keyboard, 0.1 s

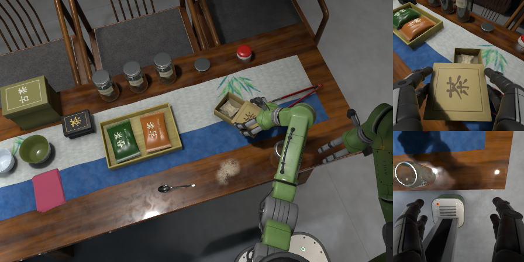R 415 1089 384, -10 99 5, 95 8 29, 126, tips 18 -74 147, 18 74 147, -18 74 147, -18 -74 147. L 122 1159 546, -57 73 38, 57 1 82, 97, tips 18 56 147, 18 -57 147, -18 -60 146, -18 60 146. Camera 1275, -5 92 39, 100 6 0

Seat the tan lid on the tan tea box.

L> d3 f4 w6 e1 middle 0 1 0
